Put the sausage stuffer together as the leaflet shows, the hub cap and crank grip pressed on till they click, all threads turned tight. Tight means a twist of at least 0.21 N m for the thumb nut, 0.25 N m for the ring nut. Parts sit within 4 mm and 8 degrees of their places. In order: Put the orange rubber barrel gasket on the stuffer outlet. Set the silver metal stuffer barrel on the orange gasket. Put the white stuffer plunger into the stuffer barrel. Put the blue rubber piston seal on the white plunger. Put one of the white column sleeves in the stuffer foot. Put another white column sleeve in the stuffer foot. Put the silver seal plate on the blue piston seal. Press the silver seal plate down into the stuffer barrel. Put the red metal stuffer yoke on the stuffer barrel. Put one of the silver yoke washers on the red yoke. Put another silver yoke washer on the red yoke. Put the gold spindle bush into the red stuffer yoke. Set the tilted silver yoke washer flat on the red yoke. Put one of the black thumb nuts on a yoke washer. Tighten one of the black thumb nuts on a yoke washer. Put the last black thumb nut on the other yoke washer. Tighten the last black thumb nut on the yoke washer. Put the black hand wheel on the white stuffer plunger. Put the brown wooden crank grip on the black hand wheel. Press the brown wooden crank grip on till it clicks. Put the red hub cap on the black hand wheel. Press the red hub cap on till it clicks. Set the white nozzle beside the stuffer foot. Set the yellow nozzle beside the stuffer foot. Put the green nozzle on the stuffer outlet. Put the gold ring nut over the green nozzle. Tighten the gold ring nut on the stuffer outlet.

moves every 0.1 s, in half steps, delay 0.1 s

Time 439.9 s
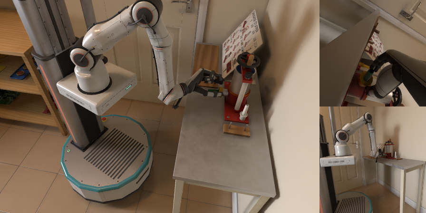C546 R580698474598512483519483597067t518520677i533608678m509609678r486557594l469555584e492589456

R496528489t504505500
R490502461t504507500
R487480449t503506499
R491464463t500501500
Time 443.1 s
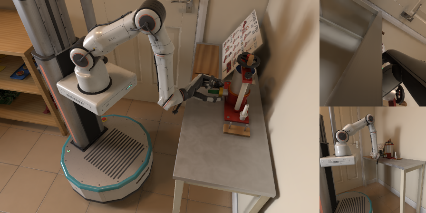C546 R579700468598512484518483597064t522525677i534612678m509609678r486557594l469555584e492591450

R493458474t499499500
R492462468i499493500
R495466481i499491500
R501470511i499490499
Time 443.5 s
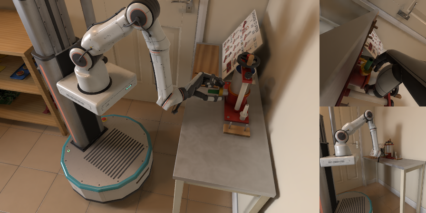C546 R578692463598513484518482597065t522524677i534612679m508609678r486557594l469555584e486584448

R507486546i500493499
R511512567i501500500
R508532555i500503500
R503538522
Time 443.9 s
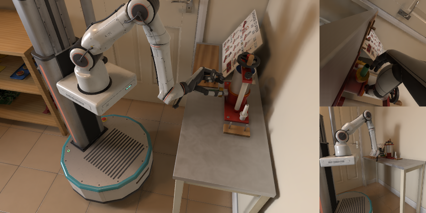C546 R580694474598513483519483597063t521524677i534607678m509609678r486557594l469555584e489585456

R497538500i500502500
R494540501
R496528489t505504500
R490504461t505506500
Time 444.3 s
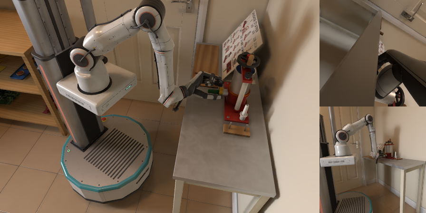C546 R580701473598512483519483597067t520521677i534609678m509609678r486557594l469555584e494592454

R490480449t504506499
R491464463t500501500
R494458475
R492460468t498498500i499493500
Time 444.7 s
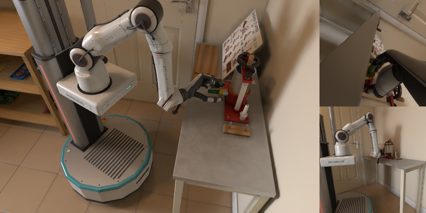C546 R579695466598513484518483597066t523525677i535615678m509609678r486557594l469555584e489587449

R495466481i499492500
R501470511i499490500
R508488545i499493499
R512512566i500500499
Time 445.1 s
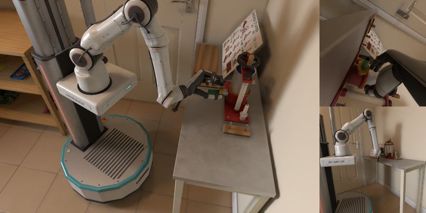C546 R579690468598513484518483597063t521524676i533606678m509609678r486557594l469555584e486582451

R508532555i500503500
R500538526
R494538501
R496540499
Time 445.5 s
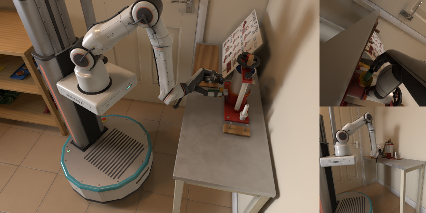C546 R580698474598512483519483597068t517520676i533608678m509609678r486557594l469555584e492589456

R499530504t505505500
R499514504t505507500
R498502503t504508500
Rt503509500
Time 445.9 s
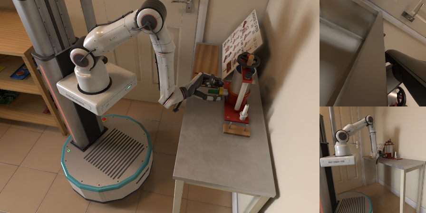C546 R581702474598513483519483597069t521519677i533608678m509609678r486557594l469555584e494593455

Rt503510500
Rt502510500
R497496500t501511500
R493490477t500511499
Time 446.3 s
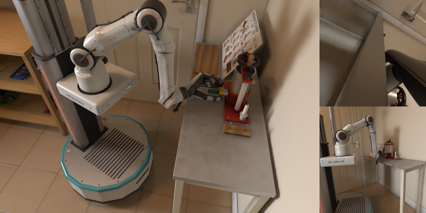C546 R580702474598513483519483597067t524521677i533608678m509609678r486557594l469555584e494593455

R490482451t499511499
R492470453t498507499
R492460468t498497500
R494458472t499494500i500496500
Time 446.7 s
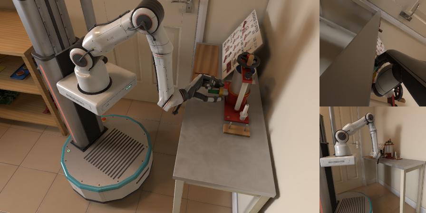C546 R579697467598513484518483597060t522531676i534614678m509609678r486557594l469555584e490588449

R492464468t499493500i500494499
R498470493i500492499
R505474527i500491499
R509496556i500496500
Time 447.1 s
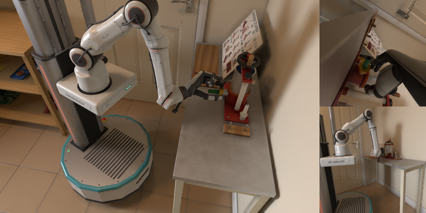C546 R579690466598513484518483597063t521524676i534607678m509609678r486557594l469555584e485583450

R509520566i500501500
R504536544i500503500
R500538510
R497540498
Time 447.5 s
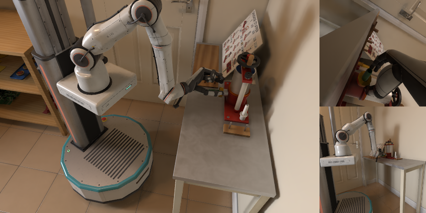C546 R581696474598512483519483597067t518521676i534609678m508609678r486557594l469555584e491588456

R496538499t504504501
R493518479t505505501
R490494451t505507500
R490472451t502504500
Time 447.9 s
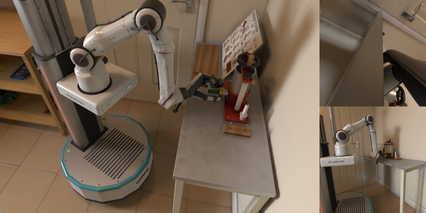C546 R580701471598512483519483597065t522523677i534609678m509609678r486557594l469555584e493592454

R492460471t499500500
R494458472i499495500
R492464468i499493500
R497468490i499491500
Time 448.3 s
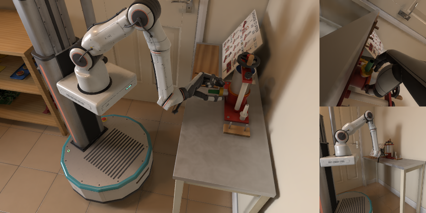C546 R578693463598513484518483597066t522525677i534615678m508609678r486557594l469555584e487585448

R505474527i499491500
R510496559i500496500
R511522567i500501500
R505536545i501503500
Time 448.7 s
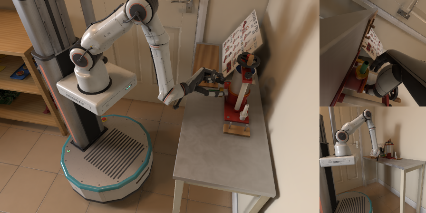C546 R581692473598513484519483597062t522524677i533606678m508609678r486557594l469555584e488584455

R499538512
R494540498i500501500
R497538498t505503499
R495520478t506505499
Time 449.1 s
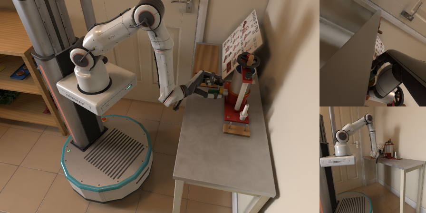C546 R581700474598513483519483597069t519519677i534609678m509609678r486557594l469555584e493591455

R490494451t505507499
R490472451t502504500
R492460471t499500500
R493458474
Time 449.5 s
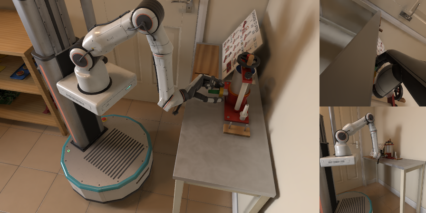C546 R579698467598513484518483597065t523525676i534614678m508609678r486557594l469555584e491590450

R492464468i499493499
R497468490i499492499
R503474525i500491499
R508496557i500497500
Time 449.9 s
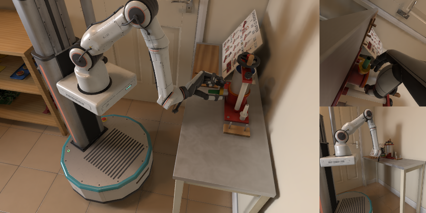C546 R579690465598513484518483597063t522524676i533607677m508609678r486557594l469555584e485583450

R511520567i500501501
R505536542i500503501
R500538510
R496540499
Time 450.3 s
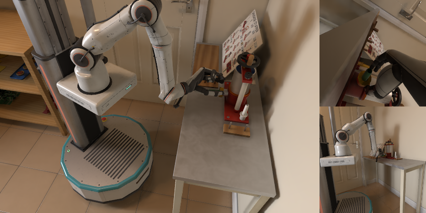C546 R581696474598512483519483597067t518521676i533609678m508609678r486557594l469555584e491588456

R496538499t504503501
R493520479t505505501
R490494451t504507501
R490472451t502504500
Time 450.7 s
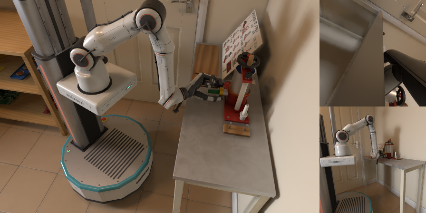C546 R580701471598512483519483597065t522523677i533609678m509609678r486557594l469555584e493592454

R494460469t499500500
R495458473t499499499
R492464468i499493499
R496468492i500492499
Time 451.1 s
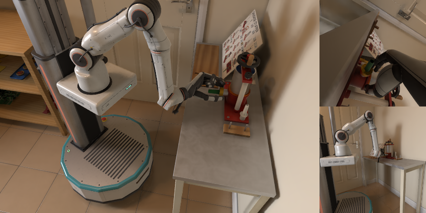C546 R579693464598513484518483597066t522525677i534615679m508609678r486557594l469555584e488586449

R505474527i500491499
R509496556i500497499
R509522566i500501500
R505538545i500503501
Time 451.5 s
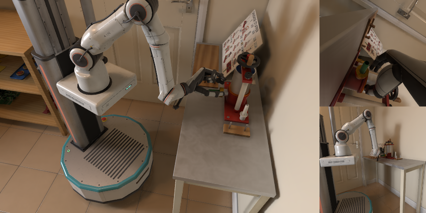C546 R580691471598513484518483597062t522524676i534606677m508609678r486557594l469555584e486583452

R499538512
R496540499i500501500
R496538499
R493518479t505505501
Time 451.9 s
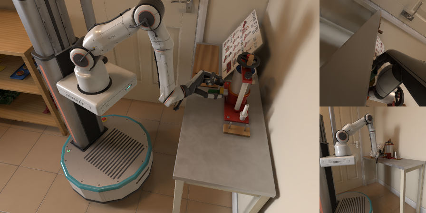C546 R581699474598512483519483597069t518519676i534609678m508609678r486557594l469555584e492590455

R490494451t505507500
R491472450t502504500
R494460469t499500500
R494458472i499495500
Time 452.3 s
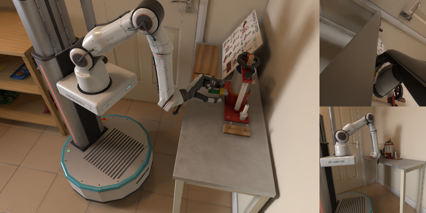C546 R580696466598513484518483597066t523525677i534615678m508609678r486557594l469555584e490588449

R491464470t499499500i499493500
R496468492i499491500
R503472525i500491499
R509496556i500497499
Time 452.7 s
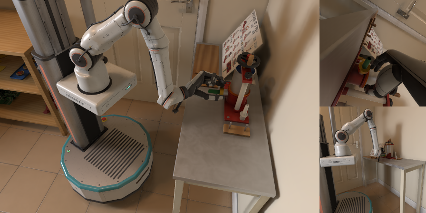C546 R579690465598513484518483597063t522524677i533607678m508609678r486557594l469555584e485582450

R511522567i500502500
R505538545
R499540512
R496540499i500501500
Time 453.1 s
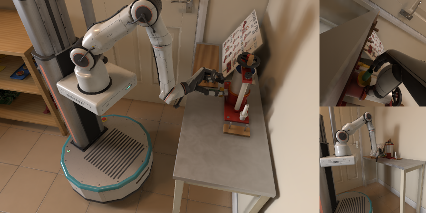C546 R581696474598512483519483597066t518521677i533608678m508609678r486557594l469555584e491588456

R496538502
R498524506t505505500
R498508503t505507500
Rt504509500
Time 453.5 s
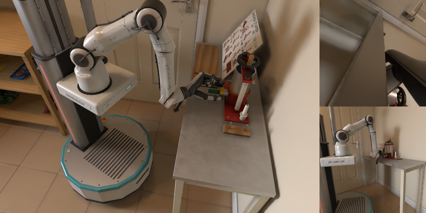C546 R581702474598513483519483597070t521518677i533609678m508609678r486557594l469555584e494593455

Rt503510499
Rt502510499
Rt501511499
R496496492
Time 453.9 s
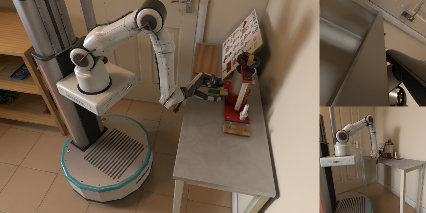C546 R581702474598513483519483597068t523520677i533609678m508609678r486557594l469555584e494593455

R492488465t500511499
R488478450t500510499
R489464459t499502500
R494460472t498495501
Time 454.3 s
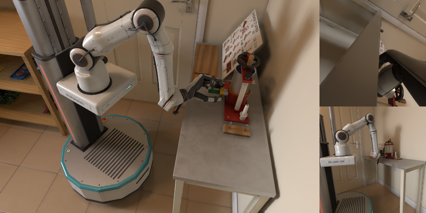C546 R580698467598513484518483597060t523531676i534614678m508609678r486557594l469555584e491589450

R494460469t498494501i499494500
R494466475t499495500i500493499
R501470506i500491499
R507482539i500493499
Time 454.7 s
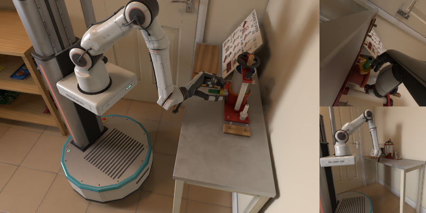C546 R579691464598513484518483597063t521524677i534608678m508609678r486557594l469555584e486583449

R510506564i500499500
R507530562i500502501
R502538530i500503501
R498538503i500502500
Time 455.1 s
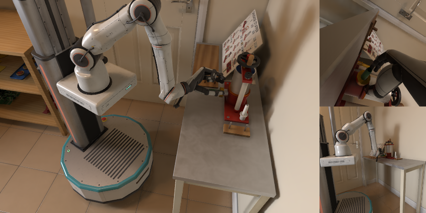C546 R581695474598513483519483597066t518522676i534608678m508609678r486557594l469555584e490587456

R497540498
R496532492t505504500
R490510467t505506500
R490484449t504506500
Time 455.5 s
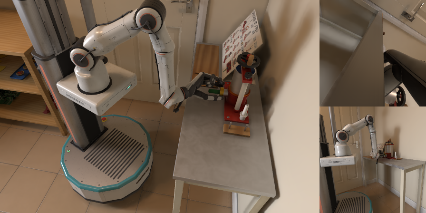C546 R581701471598512483519483597065t522523676i534609678m508609678r486557594l469555584e493592453

R491464457t501502500
R493458474t499500500
R492460471t498499500i499494500
R494466475i499492500
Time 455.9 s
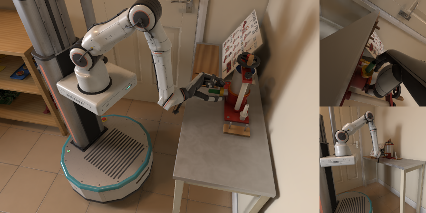C546 R579694464598513484518483597066t522525677i534615678m508609678r486557594l469555584e487586448

R501470506i499491500
R507482539i500493499
R510506564i500500499
R509530560i500502500
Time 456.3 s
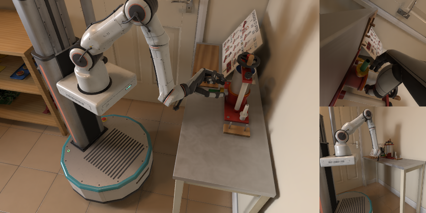C546 R581691470598513484518483597062t521524677i533606678m508609678r486557594l469555584e487583454

R501538531i500503501
R498538503
R496540499t504502500
R496530492t505504500
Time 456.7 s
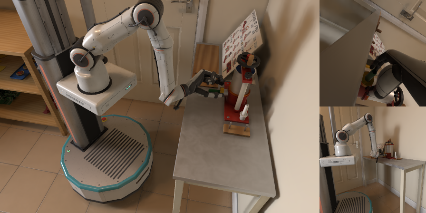C546 R581699474598512483519483597069t517519676i533609678m508609678r486557594l469555584e493590455

R490510467t506506500
R490484449t504506500
R491466460t501501500
R493458474t499499500i500498499
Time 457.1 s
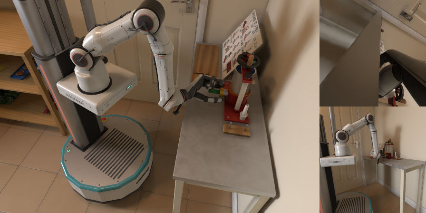C546 R580698467598513484518483597066t523525677i534614679m508609678r486557594l469555584e491589450

R492460471i500494499
R494466475i499492499
R501470506i499491499
R506482538i500492499
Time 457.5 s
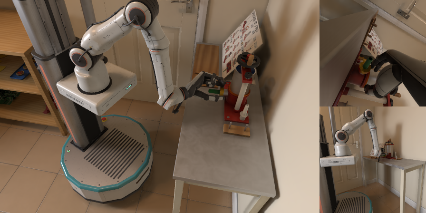C546 R579690464598513484518482597063t522524677i533608678m508609678r486557594l469555584e486583449

R509506563i501500500
R509530560i500503501
R502538530
R498538503
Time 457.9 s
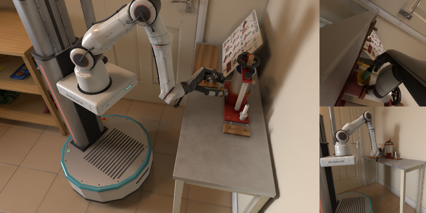C546 R581695474598512483519483597066t518522676i533609678m508609678r486557594l469555584e490587456

R496540499
R498532503497498500500t504504500
R496516502485498503500t505507500
R497498495475500506500t504508500
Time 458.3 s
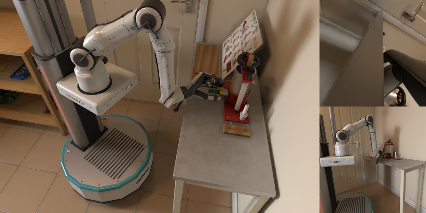C546 R581702474598512483519488597069t521519677i533609678m509609678r486557594l469555584e493591455

R493492492471500508500t503508500
R493490492471500508500t500508500
R493490492472500506500
R495490493478500505500t497505499
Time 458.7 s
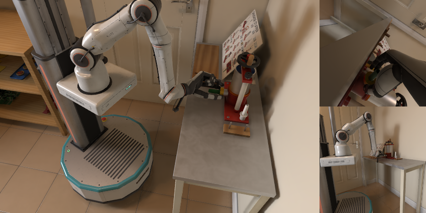C546 R581700472597513480519510598063t524525677i533609678m508609678r486557594l469555584e488584457

R495494496486500504500
Rt498502499
R497498500t499500500
Ri500495500m500495500
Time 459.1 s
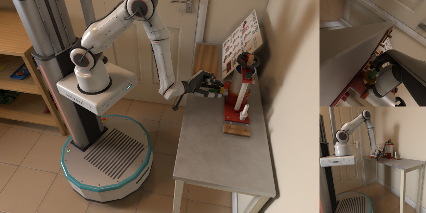C546 R580700472597513479519516597060t522528676i533609678m508609678r486557594l469555584e486581458

Rt500499500
Rt500499500i500494500m500495500
Ri500494500m500495500
Ri500494500m500495500
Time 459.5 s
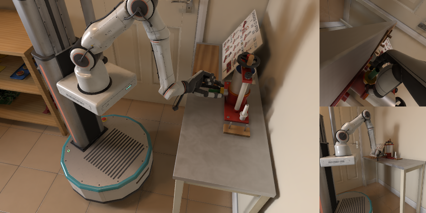C546 R580700472597513479519516597054t521526676i533601678m508602678r486557594l469555584e486581458

Ri500494500m501495500
Ri500494500m501495500
Ri500499500m500495500
Rm500495500
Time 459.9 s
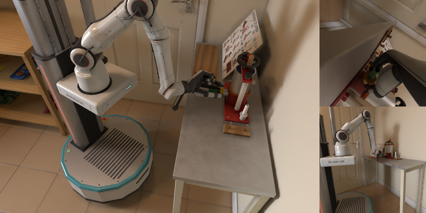C546 R580700472597513479519516597049t521526676i534597679m509596678r486557594l469555584e486581458

Rm500495500
Rt500510499i500493498m500496498r500501499l501500499
Rt501522496i499487497m499491496r500500496l501501497
Rt502531493i498482496m499486494r500500496l501501496
Rt502530493i498483496r500500496l501501496
